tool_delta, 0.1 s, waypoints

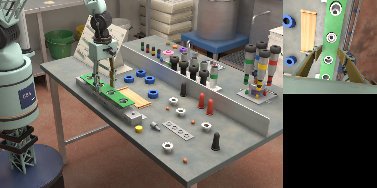R -189 842 1668, 0 100 0, -80 0 -59, 71. Base. Camera 939, 0 47 88, 100 0 0

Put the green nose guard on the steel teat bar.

R500500510500500500496 B500500500
